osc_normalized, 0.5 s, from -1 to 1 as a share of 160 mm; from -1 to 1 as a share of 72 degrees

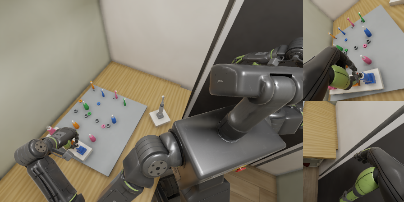R 284 -318 350, 1 0 -100, 96 29 0, 96, tips 15 -12 123, 21 106 124, 4 106 125, -13 107 122, -28 104 102. L 253 509 155, 1 0 -100, -87 50 0, 1, tips 15 -36 124, 16 -58 125, 6 -45 63, -10 -43 55, -22 -42 51. Base. Camera -83 285 848, 54 -22 -81, -31 -95 5

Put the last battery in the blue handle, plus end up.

[0.000, 0.000, 0.000, 0.000, 0.000, 0.000, -1.00, 0.000, 0.000, 0.000, 0.000, 0.000, 0.000, 0.000, 0.000, 0.000, 0.000, 0.000, 0.000, 0.000, 0.000, 0.000, 0.001, -0.005, -0.077, 0.000, 0.000, 0.000, 1.00, 0.000, 0.000, 0.000, 0.000, 0.000, 0.000, 0.000, 0.000, 0.000, 0.000, 0.000, 0.000, 0.000, 0.000, 0.000, 0.000, 0.000, 0.000]
